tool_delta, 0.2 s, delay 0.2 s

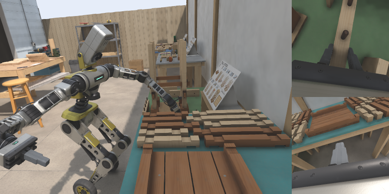R -351 372 492, 90 37 -22, -23 -2 -97, 0. L 250 738 1478, 57 82 4, 9 -1 -100, 38. Base. Camera 855, -3 35 94, 100 8 0

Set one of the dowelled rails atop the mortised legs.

R500500500 L541506435488505492490 B500500500
